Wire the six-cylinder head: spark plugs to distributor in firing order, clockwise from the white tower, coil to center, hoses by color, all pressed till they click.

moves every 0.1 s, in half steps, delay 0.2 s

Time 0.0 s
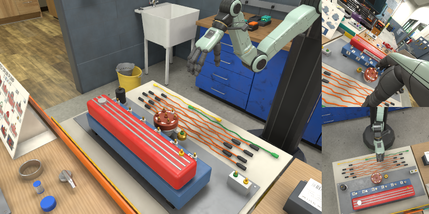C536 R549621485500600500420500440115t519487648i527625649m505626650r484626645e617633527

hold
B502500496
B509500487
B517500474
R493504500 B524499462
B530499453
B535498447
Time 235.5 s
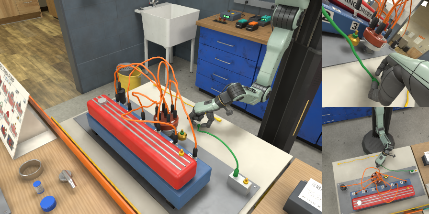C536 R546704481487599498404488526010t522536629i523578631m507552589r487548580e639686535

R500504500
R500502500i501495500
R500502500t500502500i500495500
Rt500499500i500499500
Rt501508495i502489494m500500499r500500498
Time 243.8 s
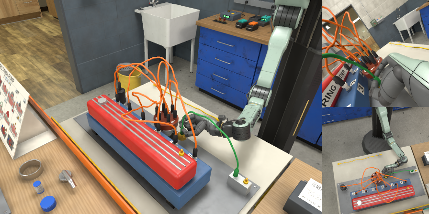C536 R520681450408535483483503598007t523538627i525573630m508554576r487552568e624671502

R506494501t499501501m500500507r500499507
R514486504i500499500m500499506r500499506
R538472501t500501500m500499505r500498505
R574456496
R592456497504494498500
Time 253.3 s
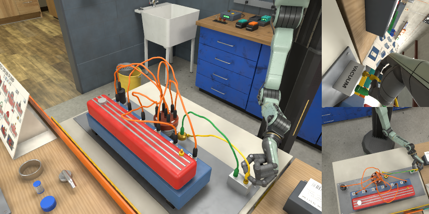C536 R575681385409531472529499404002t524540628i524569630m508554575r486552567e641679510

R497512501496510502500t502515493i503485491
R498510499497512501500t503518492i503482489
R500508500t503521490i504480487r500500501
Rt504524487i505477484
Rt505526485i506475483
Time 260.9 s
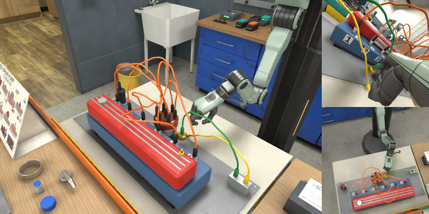C536 R538681462483598503406485470010t522536629i523577631m508553589r487549579e624679522

R493502508
hold
R500500500
hold
R498512496
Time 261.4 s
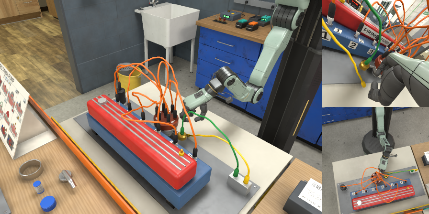C536 R534682466490600501402491481010t522536629i523577631m508553589r487549579e621678521

R494530494
R492550491497500501500
R488566489
R488570489
R491564492
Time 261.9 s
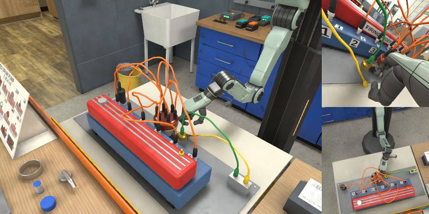C536 R532692464490600500402490481010t522536629i523577631m508553589r487549579e624680523

R496546495
R500528500i500499500
R502520501t500503500i501496500
Rt500504500i501495500
R498502499i501495500
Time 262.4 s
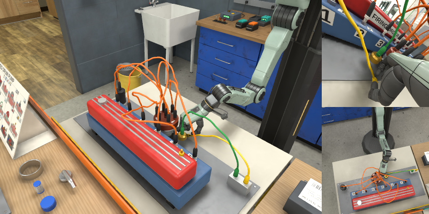C536 R531703463490599499402490481010t522536629i523577631m508553589r487549579e626681526

R500500500t500503500i501495500
Rt500498499i500498499
Rt501510494i502488493m500500498r500500498
Rt503520488i504480487m500500496r500500496
Rt504527485i505477484
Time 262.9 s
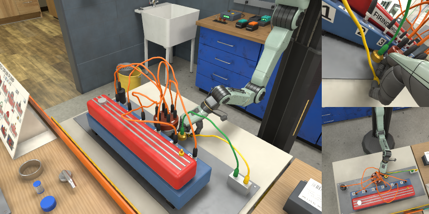C536 R531704463490599499402490481005t522538629i525571631m508553589r487549579e626681526

Ri505477484m500500496r500500496
Rt504528484i506474482m500500496r500500497
R500490500i506473481m500500496r500500497
R500472500t504529482i506472480m500500496r500501497
R501444498i506471479m500500496r500501497
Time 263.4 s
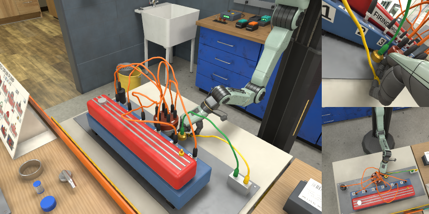C536 R531704463490599500402490481001t523541628i525570630m508553583r487549573e626681526

R504416498497502501500r500501497
R511396488489510503500m500500497r500501497
R525386473480522507500
R535384455474528508500i506471478m500501498r500501498
R537388440471528506500
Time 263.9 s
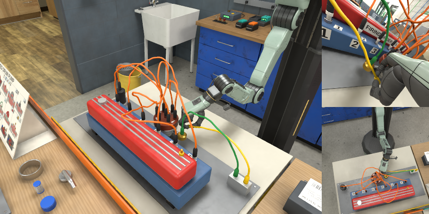C536 R533683461487599494402487488000t521542628i525569631m508553578r487550569e622678520

R532396424469526505500
R527404412469526505500
R522414402469524505500
R517424394470522504500
R509434388470520504500
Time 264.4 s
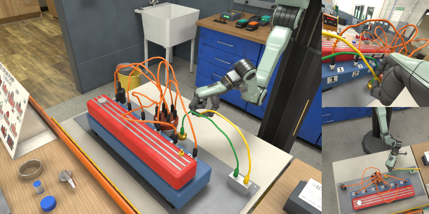C536 R541654440476593471403481518001t521542628i525569631m508554576r487551567e620669501

R500442383468518503500t506531481i506469477r500501500
R490450381468518503500
R479456380469516501500
R472464385469514501500
R467468393470514499500
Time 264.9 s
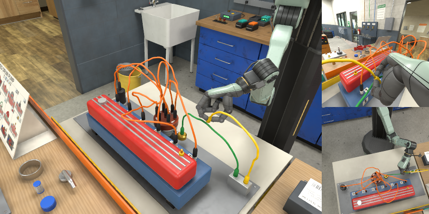C536 R540637407467581452410487541000t518544627i525569631m508554576r487552567e618652481

R462478409473512498500
R444502449478508499500
R424526491484504500500
R423540522
R434544538497500501500
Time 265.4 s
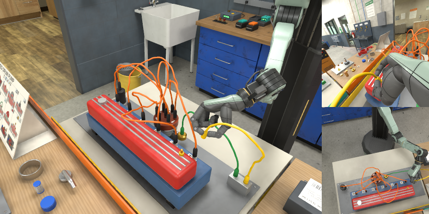C536 R526633384461568438415499553000t516544627i525569631m508554576r487552567e612639473

R456538532
R478526518
R492512507
hold
hold
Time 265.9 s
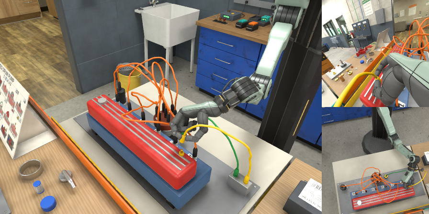C536 R516641390461567437415500553000t516544627i525569631m508554576r487552567e608643478

hold
hold
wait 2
R500504500496500495500
R498506499491500488500
R497510498485502482500
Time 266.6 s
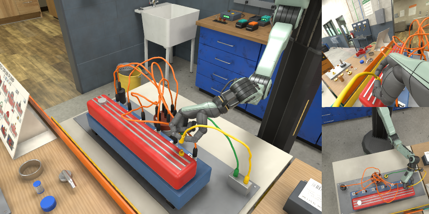C536 R516642390462567436415502553000t516544627i525569631m508554576r487552567e607643478

R498516496481502477500
R500524496484500479500
R499526497489500487500
R500524500494506494500
R501518498497510498500
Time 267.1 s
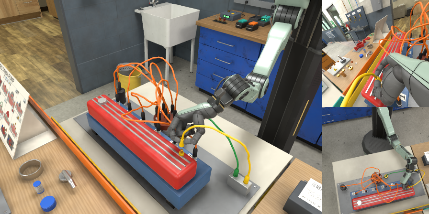C536 R515646389472564428417521552000t516544627i525569631m508554576r487552568e604642480

R502516497498498499500
R502514497499486502500
R501514498498496503500
R501516498497512505500
R500514496498512503500
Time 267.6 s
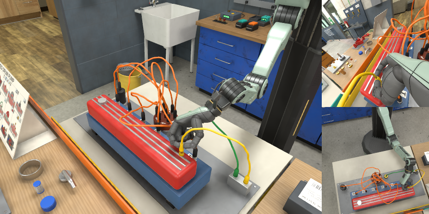C536 R515649389473562427416523550000t516544627i525569631m508554576r487552568e605644482

hold
R499512497500504500500
hold
hold
hold
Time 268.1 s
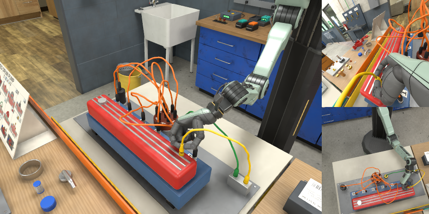C536 R515650389468561428419522554000t516544627i525569631m508554576r487552568e606644481

R498520496497494501500
R496528495495490501500
R496534495495508504500
R497534494497524505500
R498536492500498504500
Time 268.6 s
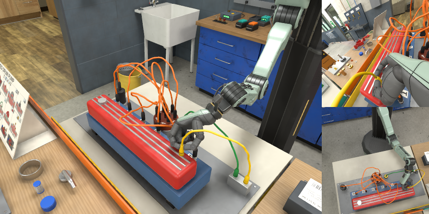C536 R515651389468559426418522553000t517544627i526569631m508554576r487552567e606646482

R498536492502464501500
R496536495500488500500
R496536495498534499500
R498530492500526500500
R498530492500478500500
